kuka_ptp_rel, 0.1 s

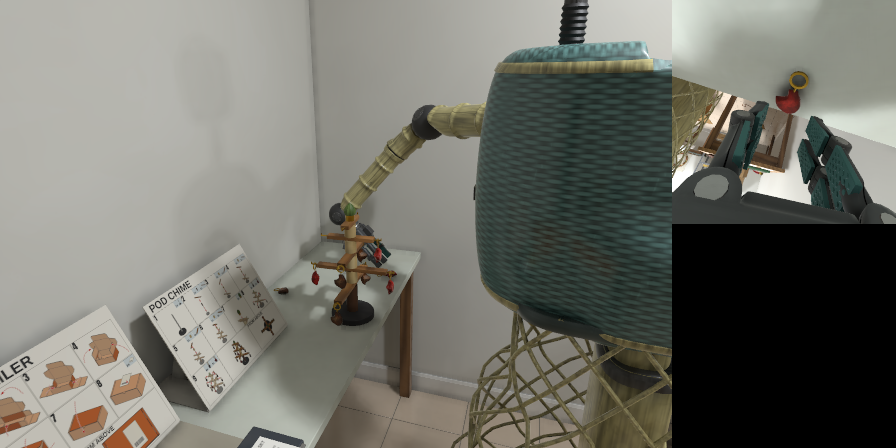R joints 87 45 38 65 121 86 2, 621 -564 77, -70 -5 -71, 9 -100 -2, 47. Torso joints 812. Base. Camera 49 1016 803, 41 -85 -33, -91 -42 -4

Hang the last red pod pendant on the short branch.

PTP_REL {A1 -0.23, A2 0.56, A3 -0.37, A4 1.13, A5 -0.37, A6 -0.74, A7 0.64}
